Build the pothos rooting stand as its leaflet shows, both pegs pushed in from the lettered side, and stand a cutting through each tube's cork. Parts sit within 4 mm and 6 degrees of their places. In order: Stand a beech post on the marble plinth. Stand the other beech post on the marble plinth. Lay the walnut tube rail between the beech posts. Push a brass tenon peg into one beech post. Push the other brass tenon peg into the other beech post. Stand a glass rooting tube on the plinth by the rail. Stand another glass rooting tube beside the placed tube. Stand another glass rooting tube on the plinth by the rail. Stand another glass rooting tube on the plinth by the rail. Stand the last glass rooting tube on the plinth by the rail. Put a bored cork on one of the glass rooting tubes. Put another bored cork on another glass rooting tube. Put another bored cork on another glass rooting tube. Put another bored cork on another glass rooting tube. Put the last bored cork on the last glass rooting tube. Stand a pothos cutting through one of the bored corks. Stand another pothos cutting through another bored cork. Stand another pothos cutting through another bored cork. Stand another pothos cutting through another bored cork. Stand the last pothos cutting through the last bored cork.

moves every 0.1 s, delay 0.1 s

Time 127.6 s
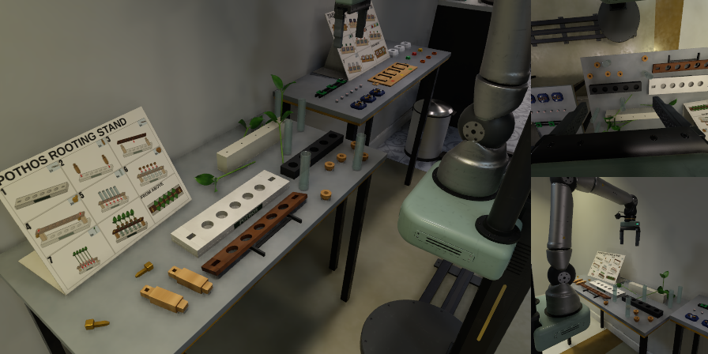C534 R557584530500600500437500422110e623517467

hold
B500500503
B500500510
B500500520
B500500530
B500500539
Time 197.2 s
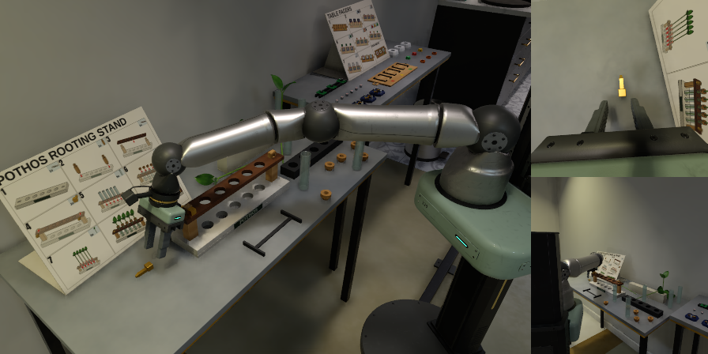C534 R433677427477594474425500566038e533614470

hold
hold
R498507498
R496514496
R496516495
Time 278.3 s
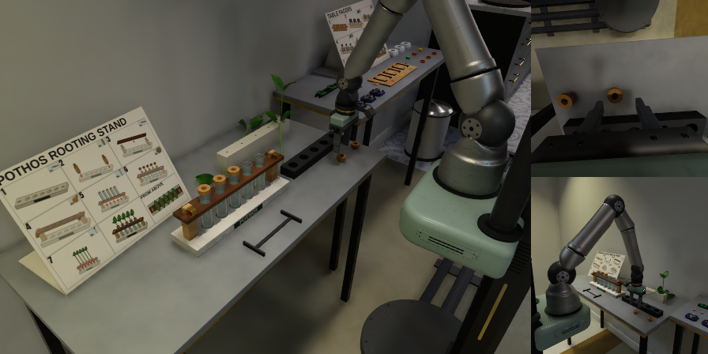C534 R565676544500600500438499422054e596537514

hold
hold
R499500500
hold
hold
R499500500
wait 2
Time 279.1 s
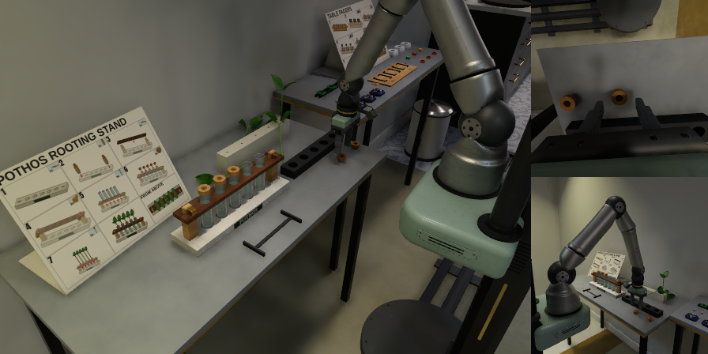C534 R566677545500600500438500422054e596538515

hold
R500511500
R500521500
R500521500
R501515501
R501508501
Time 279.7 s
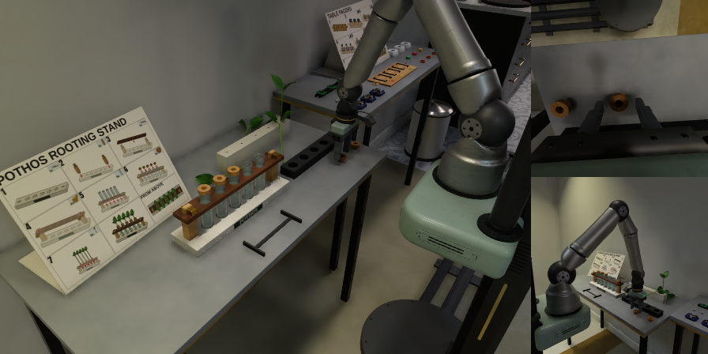C534 R566683545500600500438500422054e593542519

hold
hold
R500500499500501500460
R500500500500501500460
R500500500500500500460
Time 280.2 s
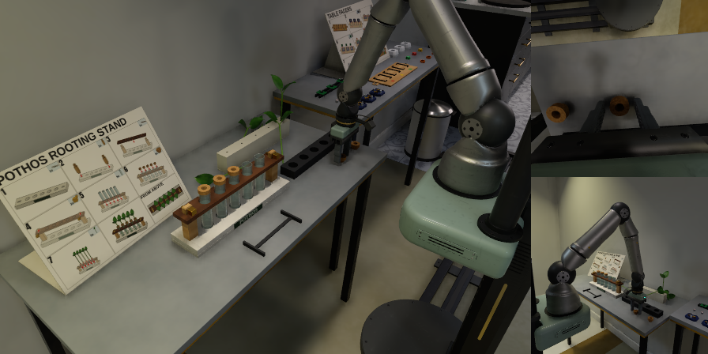C534 R566686545500600500437500422034e592544520

R500500500500500500490
R499498500500500500490
R499491500500500500490
R498483498500499500500e510489492
R490475492500497500500e509485485
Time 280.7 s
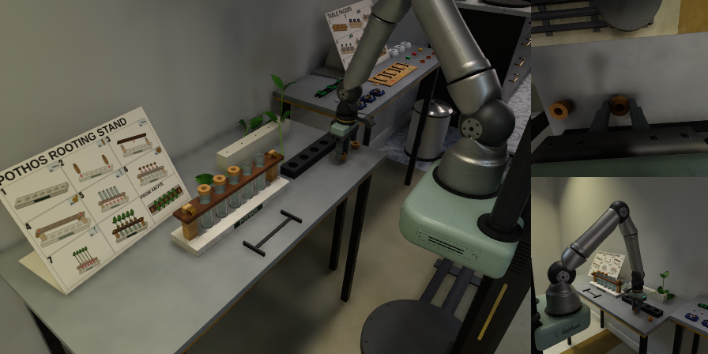C534 R565683545500600500437500422031e592543519

R480470487500496500500e505482479
R472469481500494500500
R467470477500493500500
R464473475500492500500
R463476473500492500500
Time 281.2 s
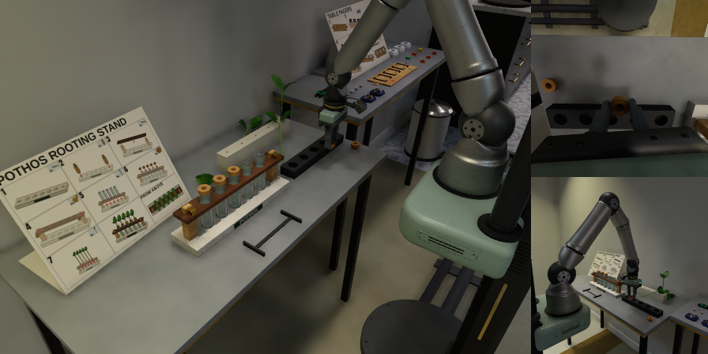C534 R551666535500600500446500416031e594534507

R463478473500493500500
R462479473500493500500
R461481472499493500500
R461482471499492500500
R461484471500492500500
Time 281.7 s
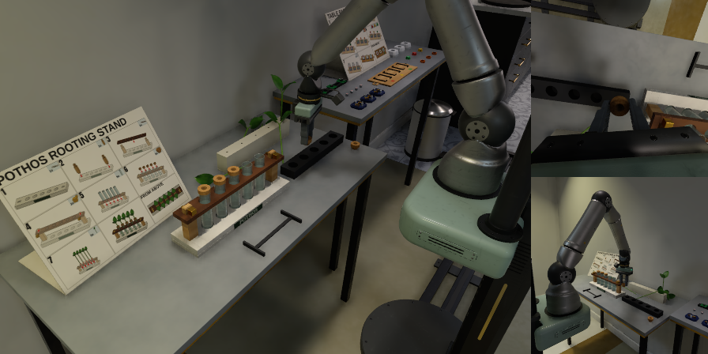C534 R530654520500600500459500409031e590531497

R460486471500493500500
R460488470500493500500
R460490470500492500500
R460492469500492500500
R459494469500493501500
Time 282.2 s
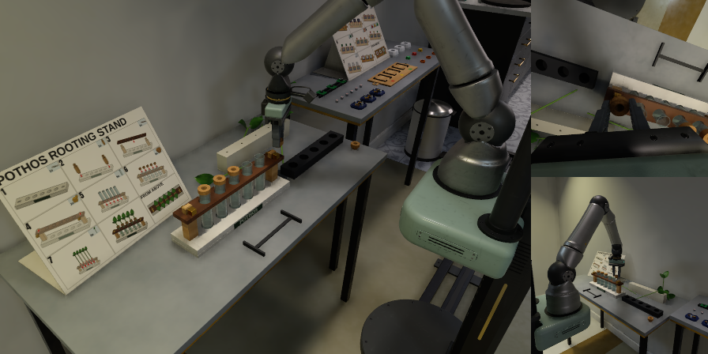C534 R507647503501600500473500404031e580534492

R461499470500493501500
R464503472500493500500
R473507479500495500500
R484509487500497501500
R493506494
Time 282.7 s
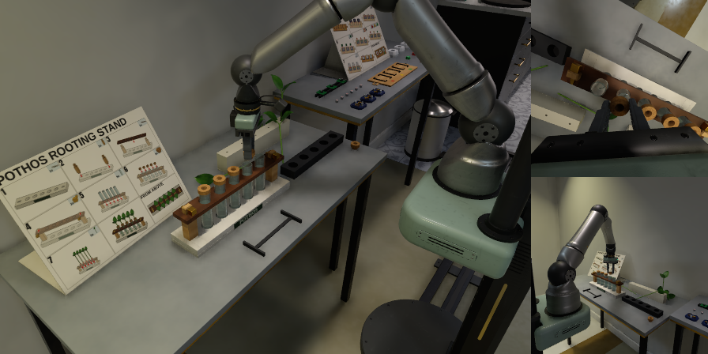C534 R489648489500600500484500401031e567542487

hold
hold
hold
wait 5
R500503500
R501507500
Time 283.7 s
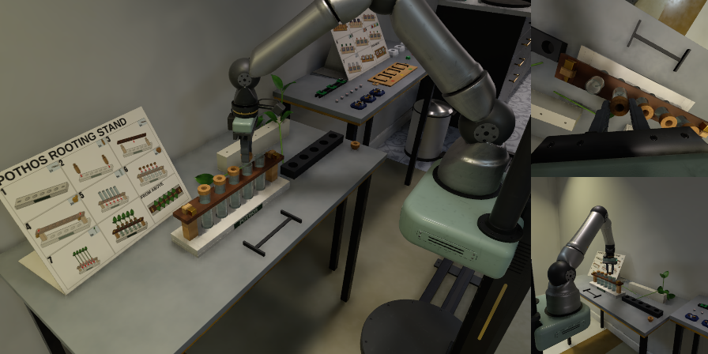C534 R488649488500600500485500401031e565544487

R501509500
R500508500e497505505
R500508500
R500508500
hold
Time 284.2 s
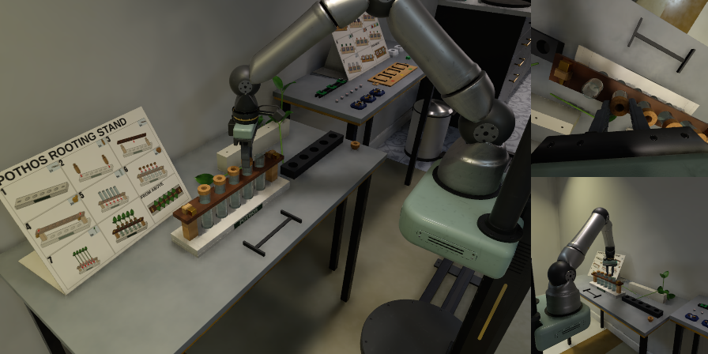C534 R488654488500600500485500401031e564546489

hold
hold
R500501500500500500512
hold
hold
hold
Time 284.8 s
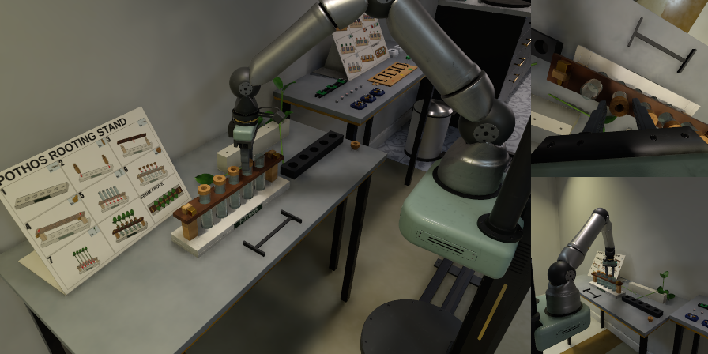C534 R488655488500600500485500401043e564546489

R500494500
R500484500
R505479505
R515483513500501499500
R525490521500502500511
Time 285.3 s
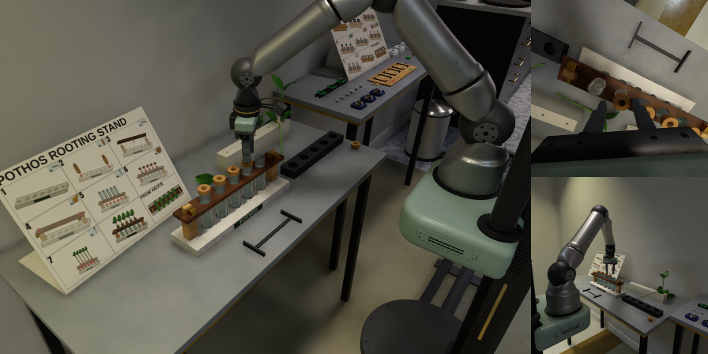C534 R490648489500600500485500401043e566543488

R533496528500503500500
R538501532500503500500
R539506533500503500500
R539508533500503499500
R539509533500503499500
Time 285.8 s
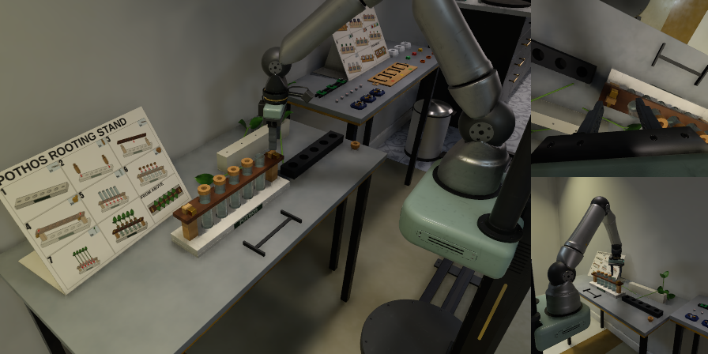C534 R510648506500600500479500402054e579535493

R538511532500503500500
R538512532500503500500
R538512532500503499500
R538513532500503499500
R538514532500503500500
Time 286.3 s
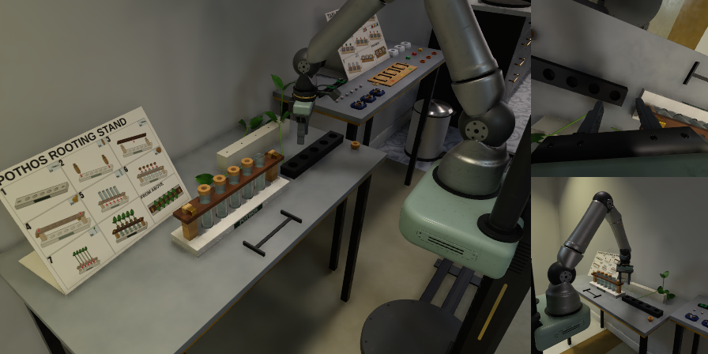C534 R531654524500600500473500404054e589532499

R538514532500503500500
R538514532500504500500
R537515532500504500500
R537515532500503500500
R538515531500503500500
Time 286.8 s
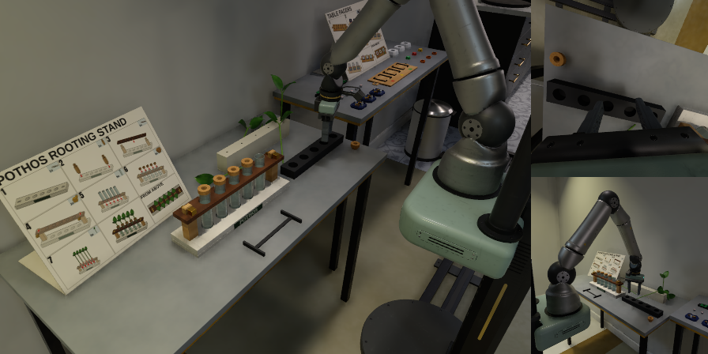C534 R553663542500600500467500406054e597533507

R538515531500503499500
R537515532501503499500
R536516531501503500500
R535516530500503500500
R530515525500503500500
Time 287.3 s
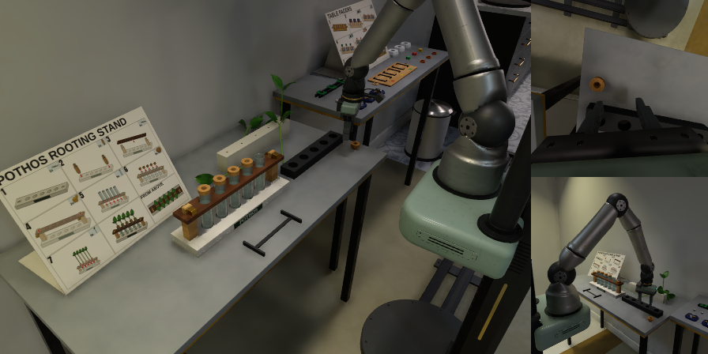C534 R574671559500600500462500408054e605537518

R521513518
R511508509
R504503503
R501500501
hold
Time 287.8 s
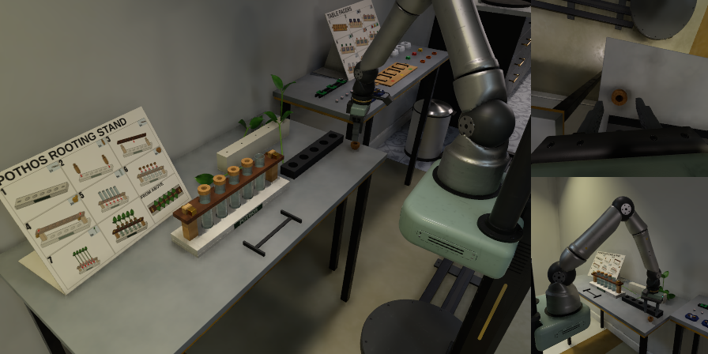C534 R582676566500600500460500408054e610542525

hold
R499511500
R499521501
R499522501
R500516500
R500509499
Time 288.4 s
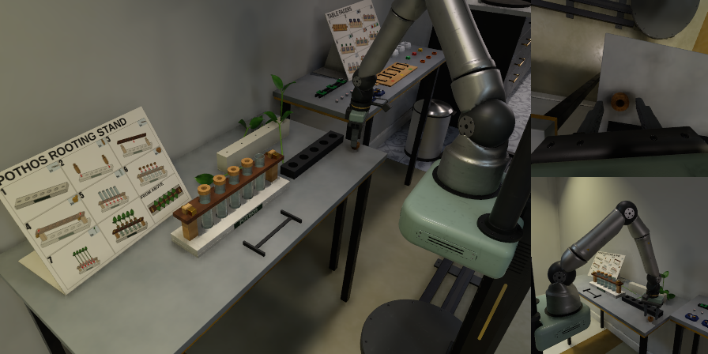C534 R582683566500600500460500408054e607546529

hold
hold
R500500500500500500460
R500500500500500500460
R500500500500500500460
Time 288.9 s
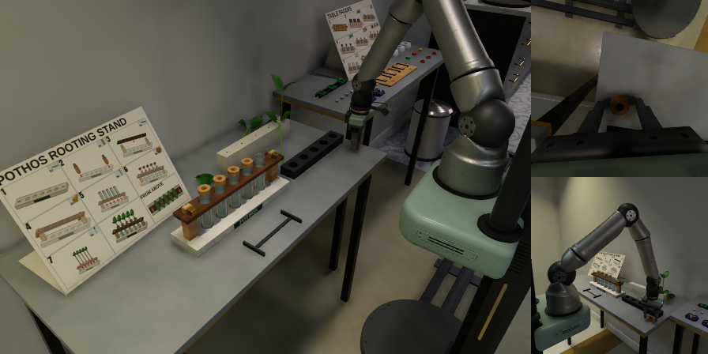C534 R581686566500600500460500408052e606547530

R500500500500500500470
R500499500
R500492500
R498483498e509489493
R490476492500498500500e506485486
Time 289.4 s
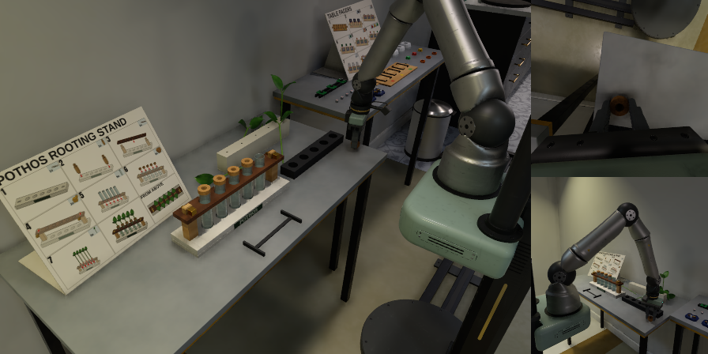C534 R581684566500600500460500408030e607546529

R481473485500496500500e498482480
R472473478500495500500e493482477
R467474474499494500500e490484476
R464477472499493500500e489487477
R464479471500493500500e489489479
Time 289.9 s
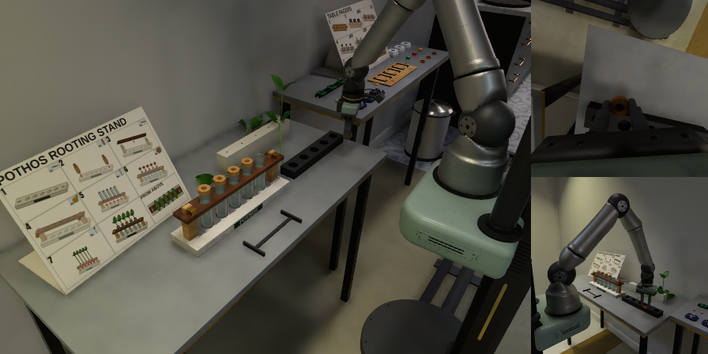C534 R570670556500600500467500406030e605537518

R463481470500493500500
R463483469500493500500
R462484470500493500500
R462486470499493500500
R461487470499493500500
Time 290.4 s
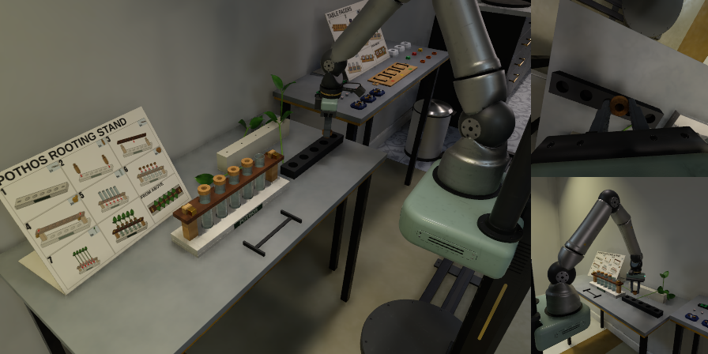C534 R549659540500600501480501402030e598532507

R462487469500493500500
R462488469500494501500
R462489469500494501500
R461491469500493500500
R461491469500493500500
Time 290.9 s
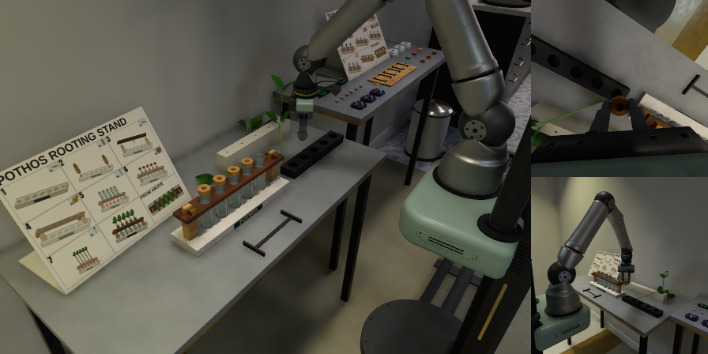C534 R527652523500600500493500400030e590532500

R461492469500493500500
R461493469500493500500
R461496469500493500500
R464498471500494501500
R474501478500496501500
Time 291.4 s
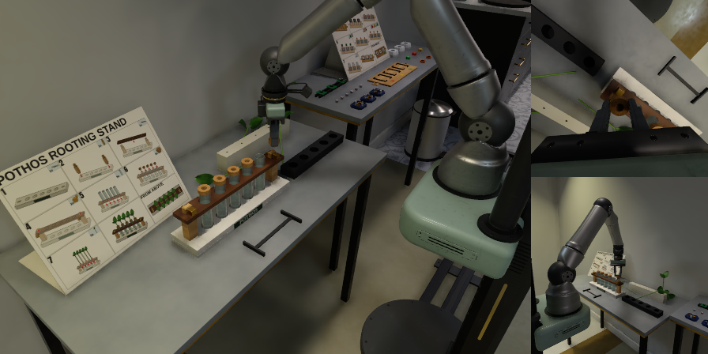C534 R505648505501600500507500400030e578537496

R484504486500498500500
R492504494
hold
R500500500
hold
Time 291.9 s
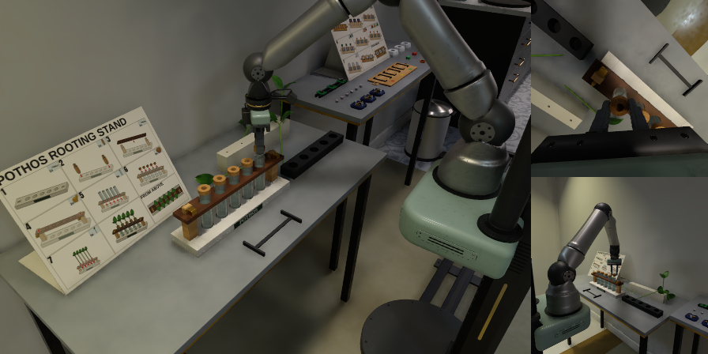C534 R497649498500600500511500401030e572541494

hold
R500503500
R500507499
R500509499
R501508500
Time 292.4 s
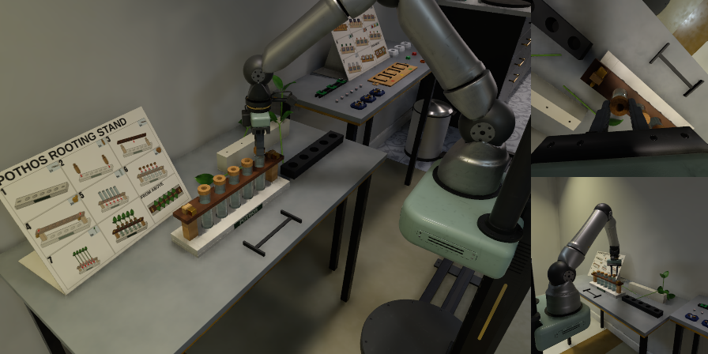C534 R496651498500600500511500401030e571541494

R501508501
R500507500
R500504500
R500501500
hold
hold
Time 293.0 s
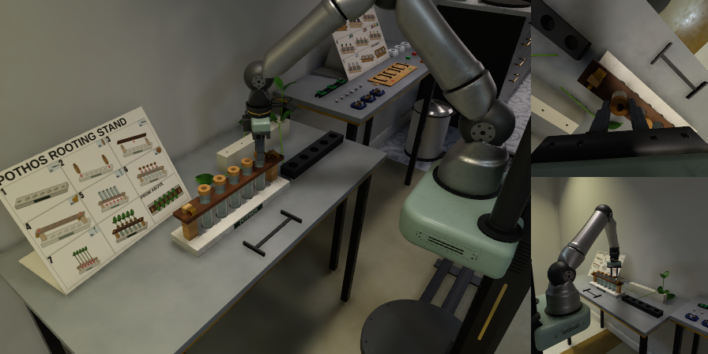C534 R497654498500600500511500401030e570543495

R500501500500500500513
hold
hold
hold
R500493500
R500482500
